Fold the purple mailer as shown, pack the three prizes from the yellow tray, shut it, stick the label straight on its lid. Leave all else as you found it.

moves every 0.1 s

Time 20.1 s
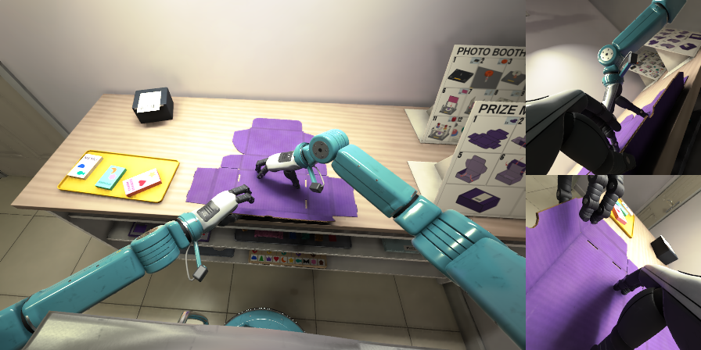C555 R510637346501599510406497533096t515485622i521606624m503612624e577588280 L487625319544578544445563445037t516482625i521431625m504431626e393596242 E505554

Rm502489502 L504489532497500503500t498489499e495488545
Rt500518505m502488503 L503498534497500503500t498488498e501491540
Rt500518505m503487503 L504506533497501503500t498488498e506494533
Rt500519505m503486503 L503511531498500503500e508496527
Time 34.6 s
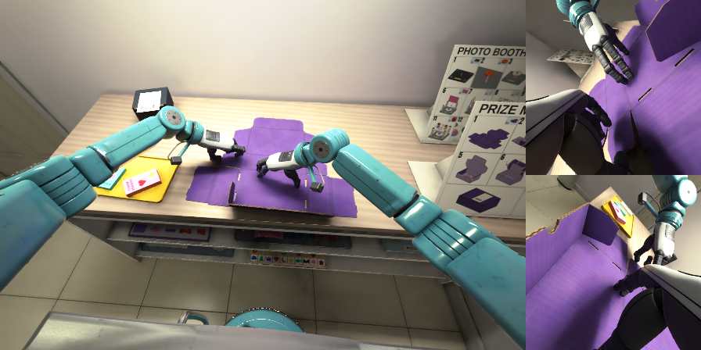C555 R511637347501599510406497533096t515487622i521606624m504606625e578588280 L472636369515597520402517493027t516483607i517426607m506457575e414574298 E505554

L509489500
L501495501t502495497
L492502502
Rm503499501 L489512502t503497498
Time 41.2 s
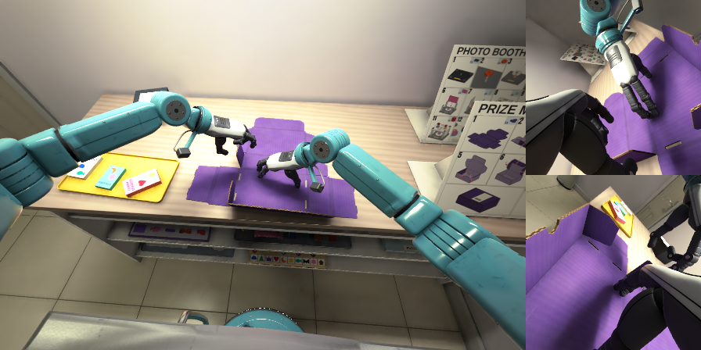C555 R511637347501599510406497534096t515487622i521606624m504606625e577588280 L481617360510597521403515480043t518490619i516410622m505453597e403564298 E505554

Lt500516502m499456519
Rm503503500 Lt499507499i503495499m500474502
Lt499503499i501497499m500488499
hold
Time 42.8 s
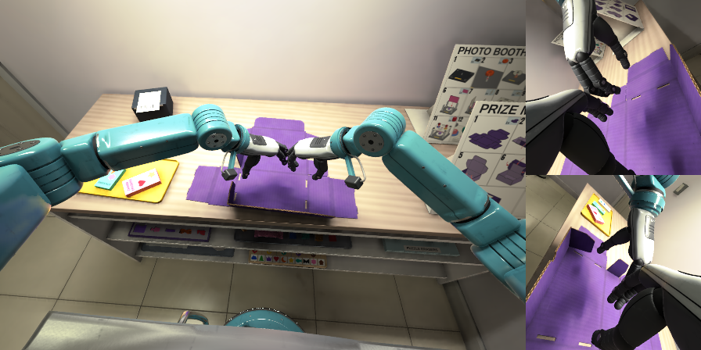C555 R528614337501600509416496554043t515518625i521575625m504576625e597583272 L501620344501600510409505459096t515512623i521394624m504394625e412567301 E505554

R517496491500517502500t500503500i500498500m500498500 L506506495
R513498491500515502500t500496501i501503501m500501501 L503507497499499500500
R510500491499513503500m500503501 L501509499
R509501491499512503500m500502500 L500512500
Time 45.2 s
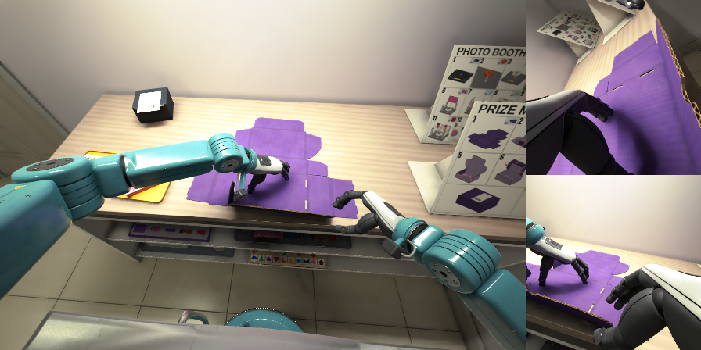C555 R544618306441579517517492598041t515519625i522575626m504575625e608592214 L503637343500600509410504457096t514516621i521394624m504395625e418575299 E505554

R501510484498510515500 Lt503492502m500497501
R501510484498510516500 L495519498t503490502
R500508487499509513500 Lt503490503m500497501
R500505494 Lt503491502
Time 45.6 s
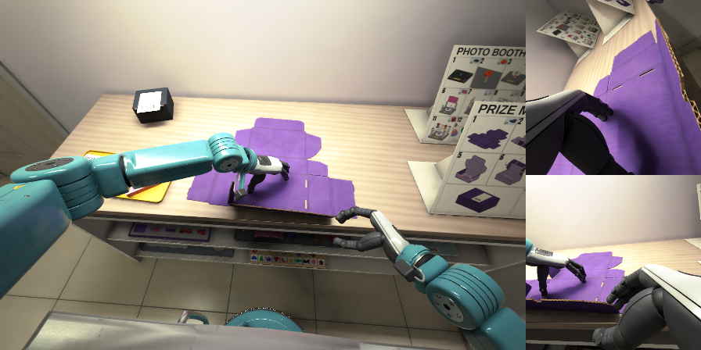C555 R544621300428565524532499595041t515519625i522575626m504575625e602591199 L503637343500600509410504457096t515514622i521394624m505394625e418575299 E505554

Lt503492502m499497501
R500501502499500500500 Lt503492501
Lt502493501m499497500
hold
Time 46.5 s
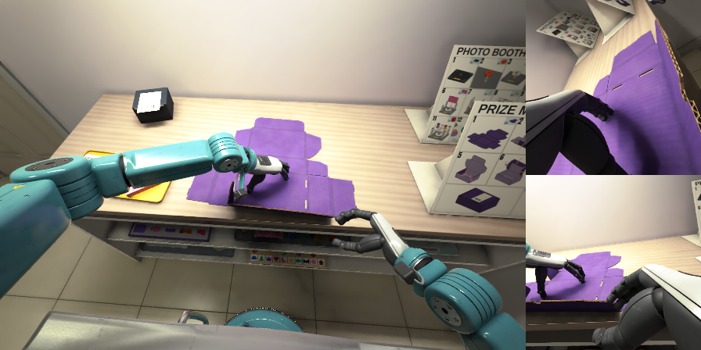C555 R544621300428565525533500594041t515519625i522575626m504575625e601592199 L503637343499600508410503458096t515514621i521394624m504393625e418575299 E505554

R500501502 Lt503493501
hold
Lt503493502
R498508502
R493521504500499501500
R489527507 L497519499m499498501
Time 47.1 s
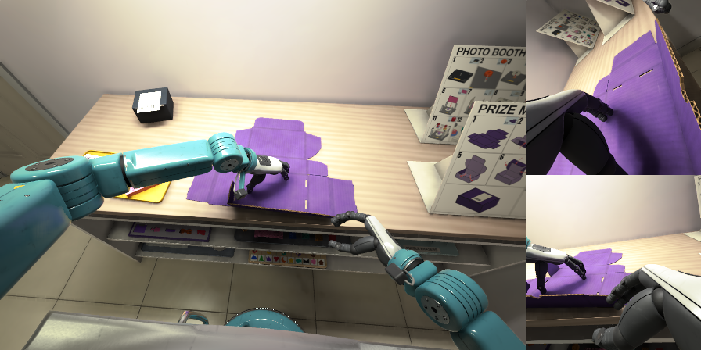C555 R542626300427564524532500595041t515519625i522575626m504575625e600593199 L503637343500600509409503458096t515515621i521394624m504394625e418575299 E505554

R489523511500500500500
R492516518 Lm499497501
R496509527
R498504532
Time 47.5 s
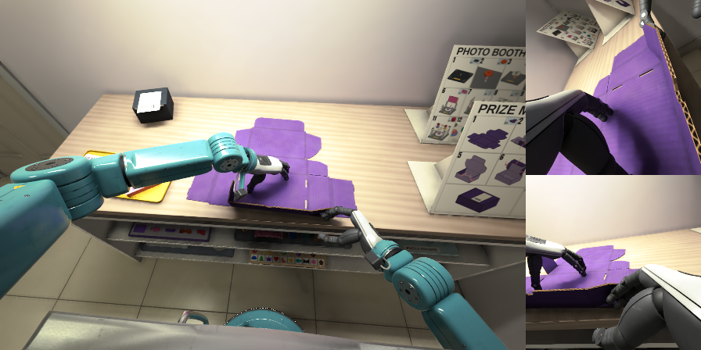C555 R539632307427564525532500595041t515519625i522574626m504575625e595599206 L503637343500600509409504458096t515515621i521394624m504394625e418575299 E505554

R498502533i499501500
R493501530i499502500
R486501526e488512525
R479501520i500504500 Lm498496500
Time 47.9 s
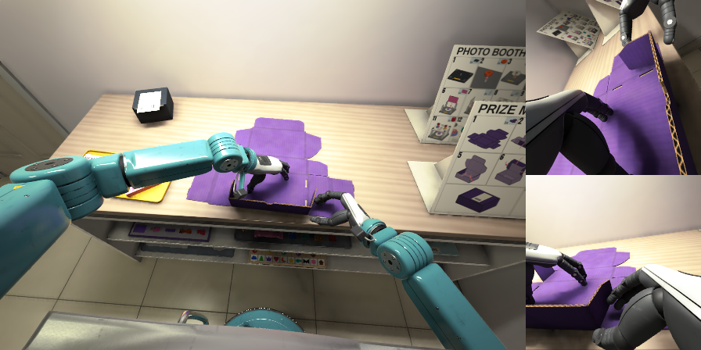C555 R535632320427564525532500595041t515519625i520574625m504575625e592603217 L503637343500600509409504458096t515515621i521394624m504394626e418575299 E505554

R474501512
R477501506i501502500
hold
hold
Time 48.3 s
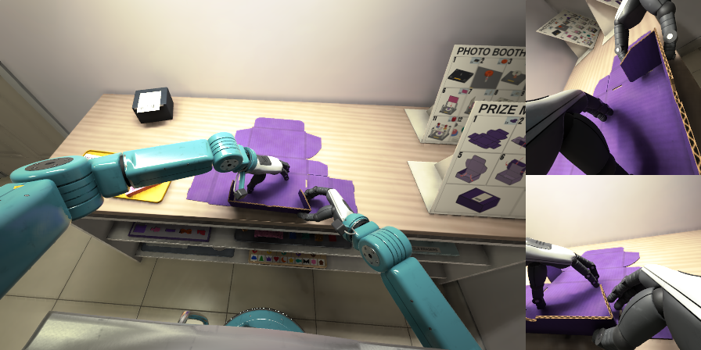C555 R527632322427564525532500595043t515518625i521577625m504575625e584607220 L503637343500600509409503458096t515515621i521394624m503393625e418575299 E505554

R500501501 Lm499498500
Ri500499500
R499501501500499500500t500506500i500501500m500495500 Lm500498500
R498501502500497500500t500511500m500489500
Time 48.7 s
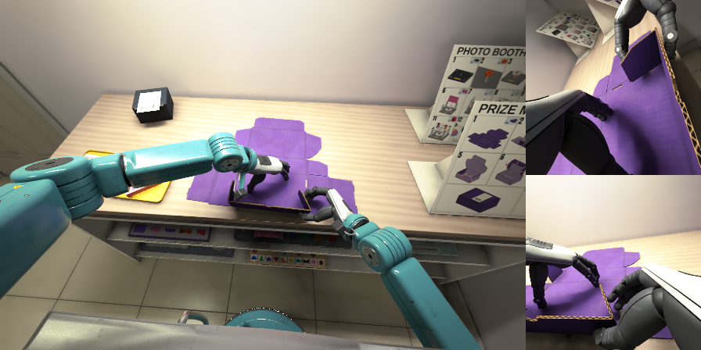C555 R527632321427564524531500595040t515520625i521577625m504573625e584607220 L503637343500600509409503458096t515515621i521394624m504393625e418575299 E505554

R497502502500496500500t500506499i500496500m500499500 Lt504493502
R497501502499496500500t501505498i500493499m500502499
R496501502499495500500t501509498i500490499m500498499 Lm500499501
R496501502500495500500t502510498i500491499m500496499
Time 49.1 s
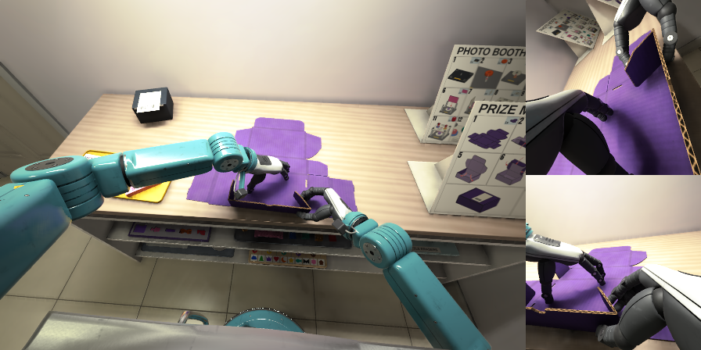C555 R525632321426564519525500597029t514526624i521571625m504570625e588606223 L503637343500600509409503458096t515515621i521394624m504393625e418575299 E505554

R496501502500495500500t502510498
R496501503500495500500t502510498i500496499m500498499 Lt503492501
R497501503500496500500t502510498i500496499m500498500
Rt502509498i500495499m500498500
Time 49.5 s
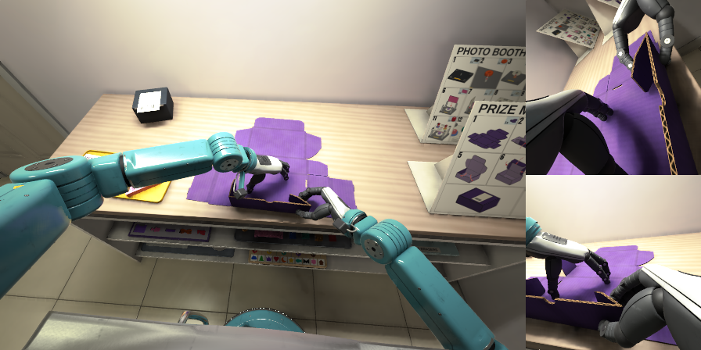C555 R524632321425565514519500598019t514532623i521566624m504566624e591605226 L503637343500600509409503458096t515515621i521394624m504392625e418575299 E505554

Rt503509498i500494499m500497500 Lt503492502
Rt503510498i500494499m500497500 Lm499500501
Rt503511497i499494499m500497499
Rt502507498i500497499
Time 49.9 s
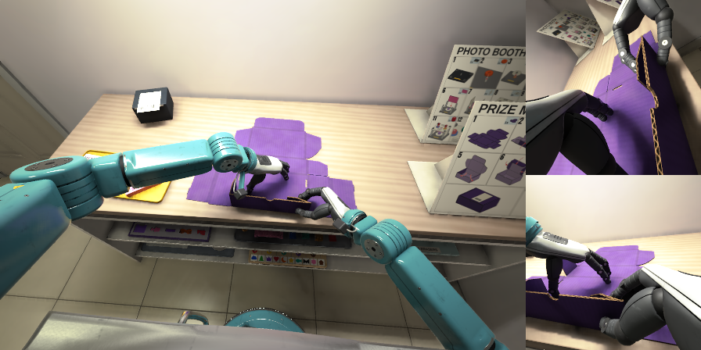C555 R524632321425564514519500598011t515536622i521561623m504563624e591605227 L503637343500600509409504458096t515515621i521394624m504393625e418575299 E505554

R500500503500501501500t500501500i500501500m500501500 Lm500500501
R500500503500502501500t500497500i500503500m500503500 Lt503491502
R501500503500503500500t500497500i500504501m500504501 Lm500501500
R502501502500503500500t501497500i500503501m500504501
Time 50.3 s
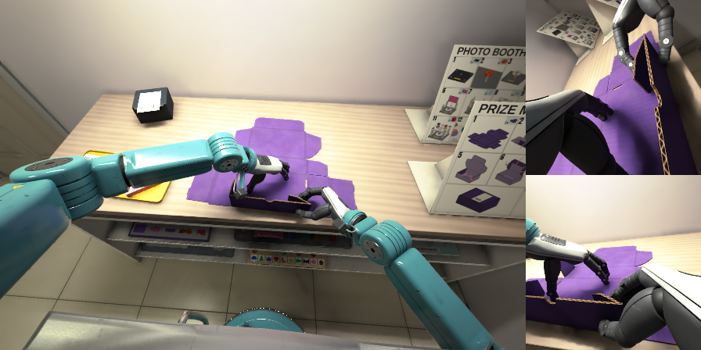C555 R524632321425564516521500598018t514532623i521564624m504565624e590605226 L503637343500600509409503458096t515515621i521394624m504393625e418575299 E505554

R504500502500504500500t501498500i500503500m500503500
R506497502500505500500t501493500i500508500m500507500 Lt502491502
R510489502499506499500t501490501i500511501m500507501
R514480504499506497500t501489501i500511501m500506501
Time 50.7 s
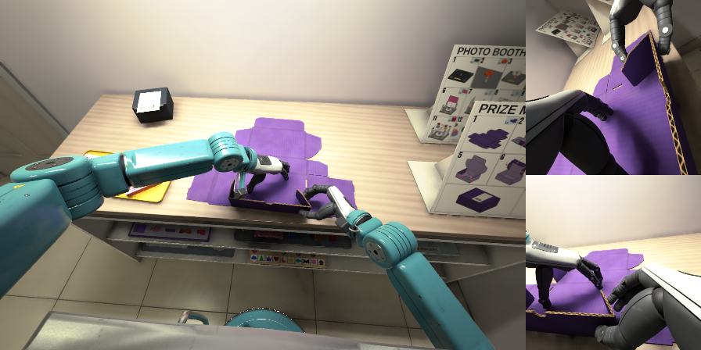C555 R528628321427565522529500596038t515521624i521575625m504573625e588606223 L503637343499600508410503458096t515515621i521394624m504392625e418574299 E505554

R516474505498503495500t501491501i500505501
R516473505497499493500t501494500i500501500 Lm500502502
R515476506497492490500t501497500i500498500
R513481507497488489500t500501500i500497500 Lm500503502
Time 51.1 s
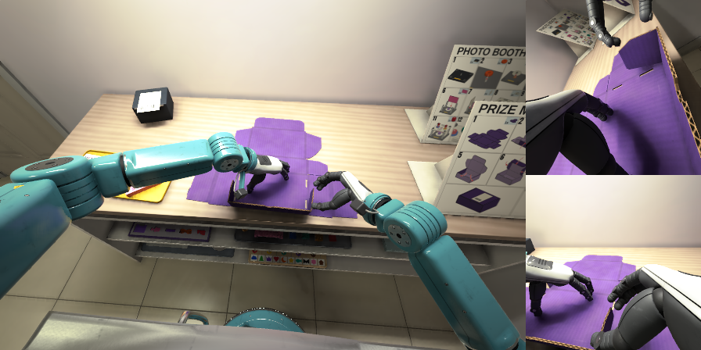C555 R535617323435574516523500597047t516514624i521577625m504575625e593604228 L503637343500600509410503458096t515515621i521394624m504393625e418575299 E505554

R510489508498487489500t500504500
R507495509500487489500
R505498510501488490500
R504499511503488490500 Lt502492502
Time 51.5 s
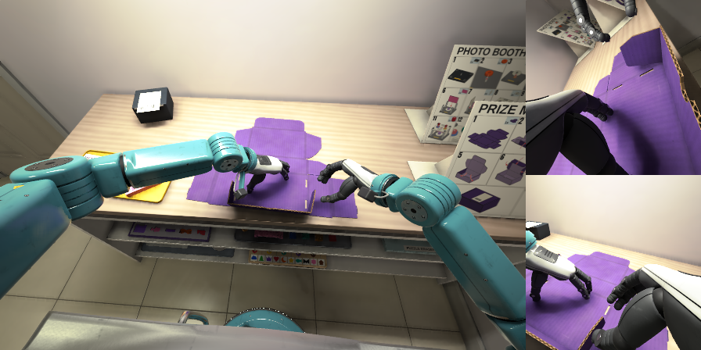C555 R538615326445583506505497600043t516517624i521575625m504575625e602598240 L503637343500600509410503457096t515515621i521394624m504393625e418575299 E505554

R503500511504487491500 Lm500503501
R503500512506487491500 Lm500504501
R503500513507487491500
R502500512507488493500
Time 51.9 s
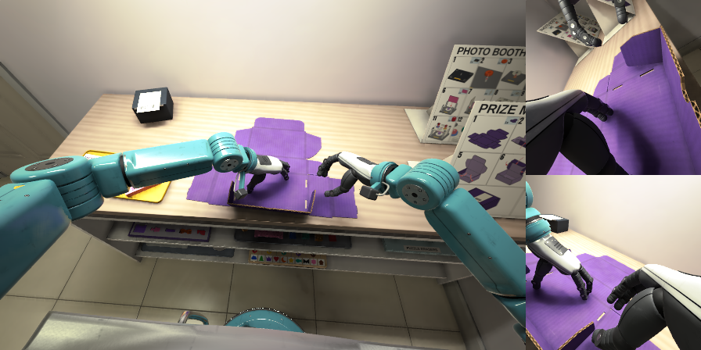C555 R539615330456590504485488598042t516518624i521575625m504575625e605593246 L503637343500600509410504457096t515516621i521394624m504393625e418575299 E505554

R501500508505493496500
hold
R500501502
hold
Lt501491502
Rt500497501i500505501m500496498
Rt499488502i498515502m500483488
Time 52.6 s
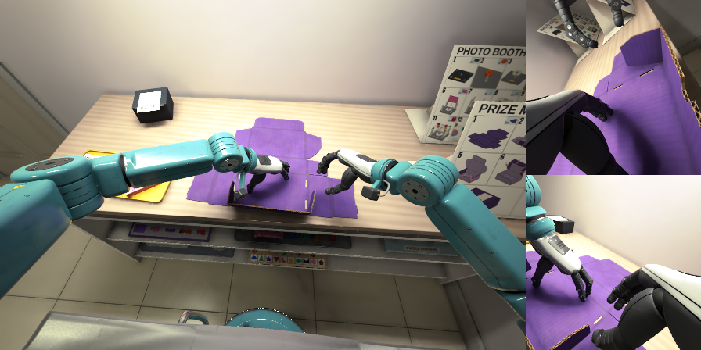C555 R540615331458591505481485597043t516517624i521576626m504574624e606592248 L503637343500600509410503457096t515516621i521394624m504393625e418575299 E505554

Rt499478501i496521501m501471469
Rt500475498i495522498m502475459
Rt500482497i496516496m502486467
Rm501497484
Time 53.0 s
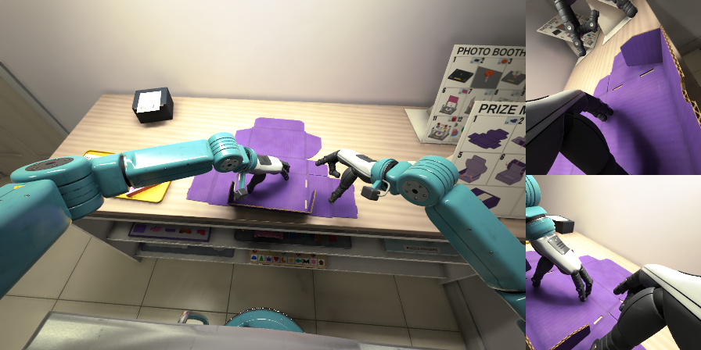C555 R540615331458591505481485597066t515491624i516602625m506544583e606592248 L503637343500600509410504457096t515516621i521394624m504393625e418575299 E505554

Rm500498493
Rm500500495 Lm500504502
R501502503500499499500t500502501i500496501
R502506509503493497500t500508501i500490501m500501498
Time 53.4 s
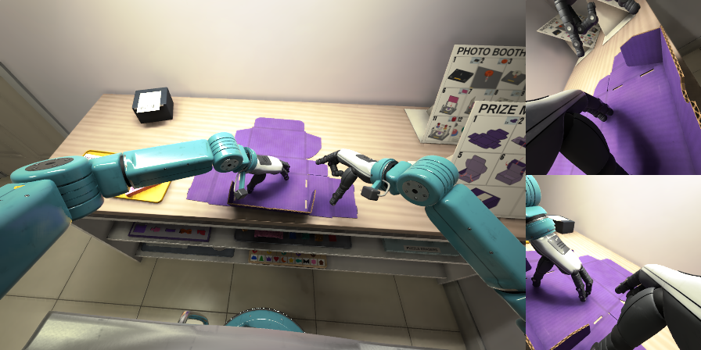C555 R540615331458591505481485597070t515488623i515604624m506543576e606592248 L503637343500600509410504457096t515516621i521394624m504393625e418575299 E505554

R503510515505487494500t500511501i500488500
R504512518507485493500t500513501
R505512518507484493500i500491491
R505512518507484493500i500488483
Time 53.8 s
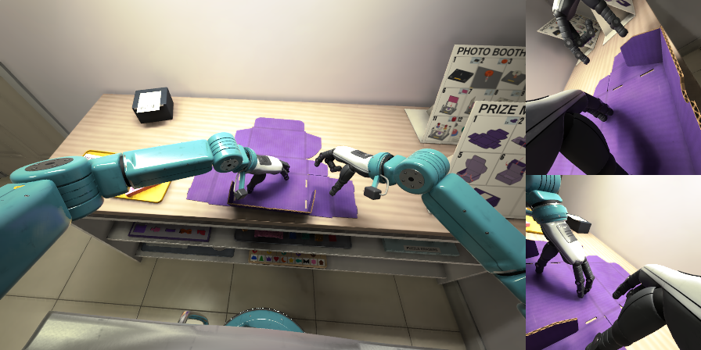C555 R541619337465593506462480590050t515501626i515590625m506543574e607589254 L503637343500600509410504457096t515515621i521394624m504393626e418575299 E505554

R505512519508484492500t500501497i501489484
R504513518508484492500t500505493i501493490 Lt502491502
R504513518507484493500t501509486i501497497
R504513518507484493500t501511484
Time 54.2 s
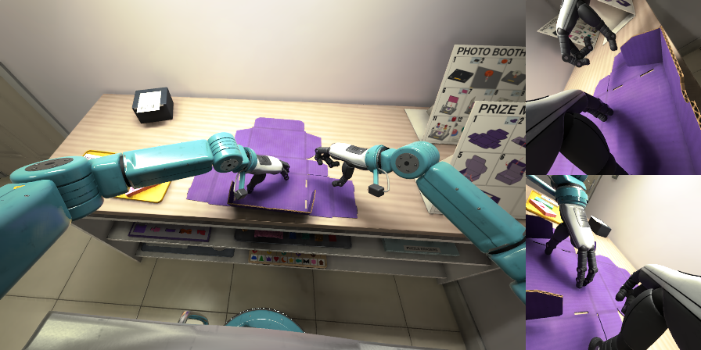C555 R544624345474596509437476574035t516509619i516575607m506543574e606586261 L503637343500600509410504457096t515515621i521394624m504393626e418575299 E505554

R504512518507484493500t501510488i500499500
R504512517507484492500t499503502i500494499m500500499
R504513517508484492500t499497502i500499500m500500499 Lm500505501
R505513518508484492500t500501497m501500500
